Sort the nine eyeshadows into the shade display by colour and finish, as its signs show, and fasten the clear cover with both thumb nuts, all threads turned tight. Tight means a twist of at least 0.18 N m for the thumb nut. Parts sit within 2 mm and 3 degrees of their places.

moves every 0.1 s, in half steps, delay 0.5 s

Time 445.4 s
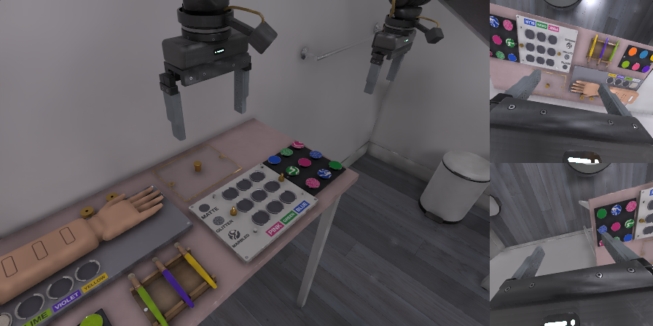C539 R587579425500600500428500431110e646494429 L487563348500600500428500431110e491482286

hold
B503500495
B509500481
R502500501 L500500503 B518499462
B526499446
R503506510 L503502512 B531498438
B532498436
B530498439
B525499452
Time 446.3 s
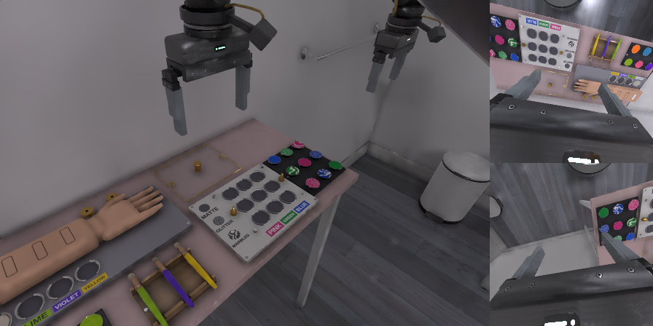C539 R592578428500600500424500435110e651494430 L488562356500600501424500435110e489482296

L499498493 B516499469
R498496495
R496496494 L495498491
hold
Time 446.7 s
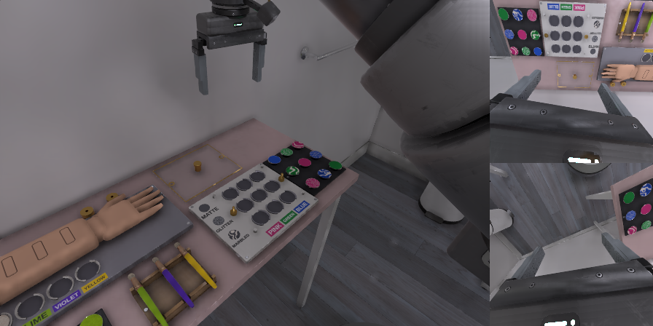C539 R611579443500600500414500450110e669494433 L495563392500600500414500449110e485482331

hold
hold
L502502505
hold
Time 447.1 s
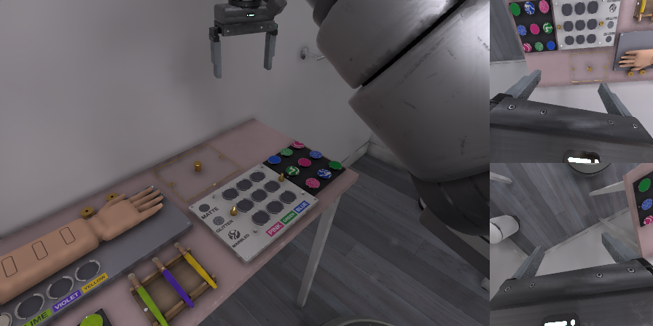C539 R616579447500600500411500454110e674494433 L499563401500600500411500454110e485482341

hold
hold
hold
hold
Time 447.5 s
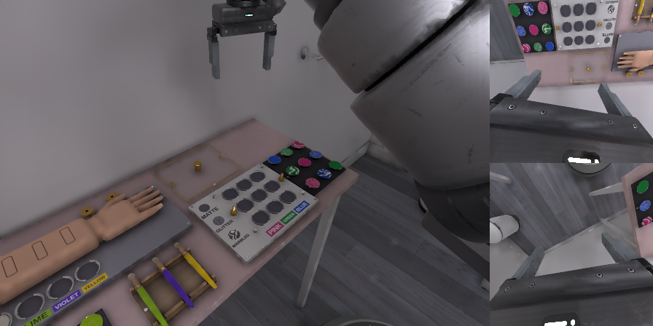C539 R616579446500600500411500454110e674494433 L498563400500600500411500454110e485482340

E510498
E535494
E569487
E598482
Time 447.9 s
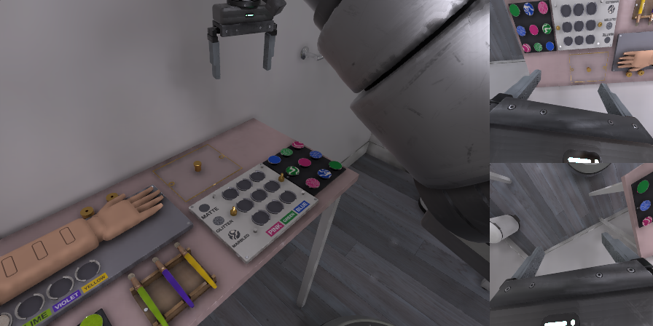C539 R616579446500600500411500454110e674494433 L498562400500600500411500454110e485482341

E610480
E602481
E575486
hold
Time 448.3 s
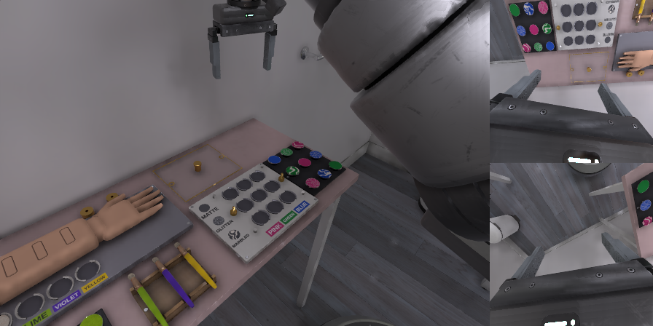C539 R616579446500600500411500454110e674494433 L498563400500600500411500454110e485482341

hold
hold
hold
hold
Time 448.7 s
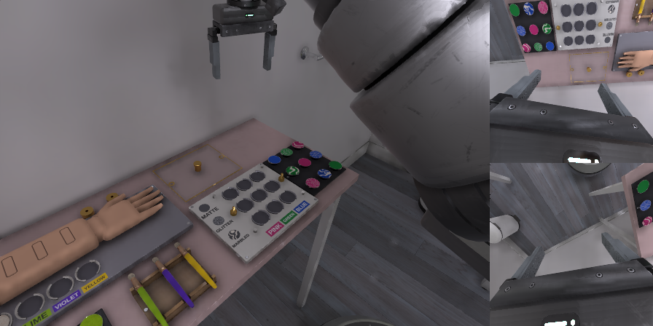C539 R616579446500600500411500454110e674494433 L498563400500600500411500454110e485482341

hold
L502500499500502500500
L505504501500516500500
L513510502500534500500
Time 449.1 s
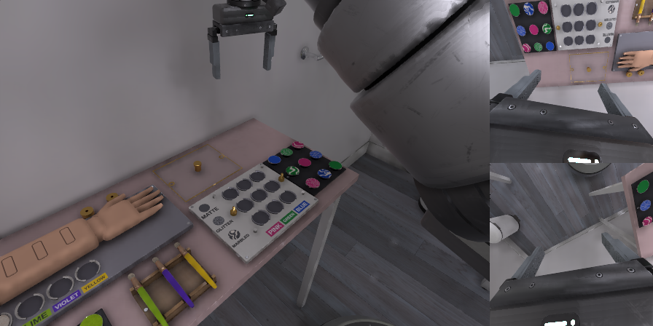C539 R616579446500600500411500454110e674494433 L498563400500600500411500454110e485482341

L521518504500556500500
L528522504500574500500
L534524505500586500500e515496514
L534526505500592500500e518494515
L534526505500592500500e518496515
L534526505500592500500e519498516
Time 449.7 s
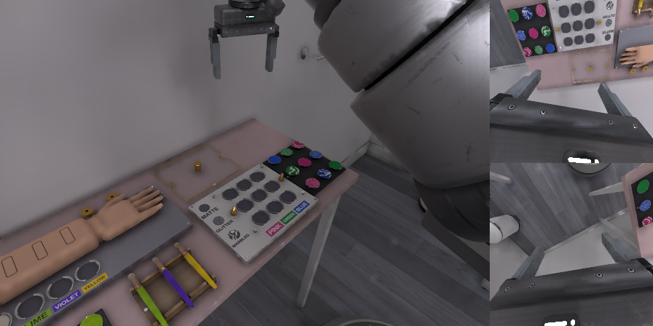C539 R616579446500600500411500454110e674494433 L500564401500600500405500469110e486483342

L535526507500590500500e519498516
L534526505500592500500e520498518
L534526505500592500500e520500518
L535526504500592500500e522500517
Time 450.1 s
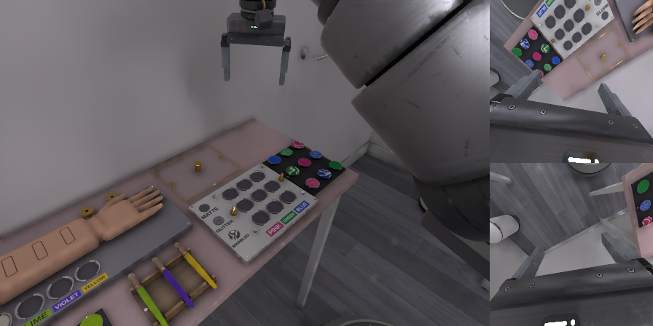C539 R616579446500600500411500454110e674494433 L507569402500600500404500529110e489482345

L534528505502590499500e514512519
L534526505501590497500e510516520
L534526505499592498500
L534526505500592500500
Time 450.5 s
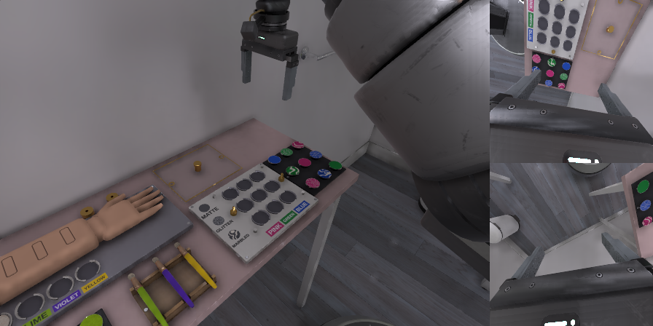C539 R616579446500600500411500454110e674494433 L513574403500600500441500580110e493482348

L534528505500592500500
L536526506500592500500e515516521
L534526505500590500500
L534526505502592499500
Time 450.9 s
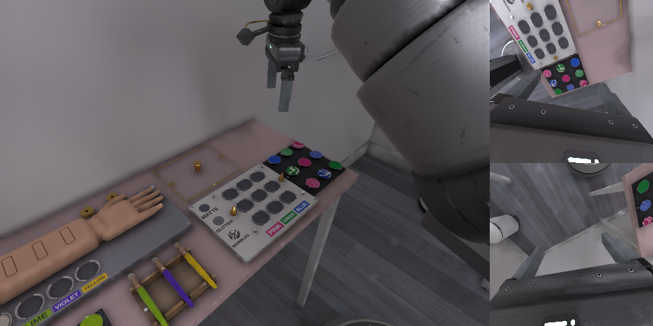C539 R616579446500600500411500454110e674494433 L520580404500600500501500600110e497484353

L532526506502592499500e518514522
L534526505500592500500e518518522
L535528504500592500500e525514522
L534528505500592500500
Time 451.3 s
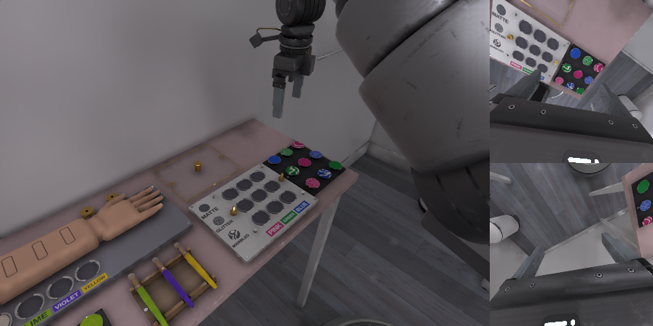C539 R616579446500600500411500454110e674494433 L528585405500600499561500579110e501486357

L534526505500592500500e522516522
L534526505500590500500e520520521
L534526505502588499500e523514519
L529522506502582499500e522514517
